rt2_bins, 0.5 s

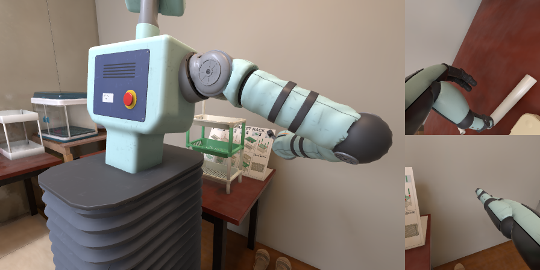R 457 -338 822, 50 49 -71, 75 -66 7, 25, tips 47 87 63, 23 121 81, 4 129 85. L 483 481 684, 5 22 -97, -99 14 -2, 55, tips 12 -5 104, 20 -73 105, 5 -73 105. Base. Camera -375 -476 1109, 81 53 -24, 55 -83 2

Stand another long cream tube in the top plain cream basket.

0 128 128 128 128 128 128 174 128 128 128 128 128 128 128 128 128 124 134 115 134 130 125 78 128 128 128 128 128 128 128 128 128 128 128 128
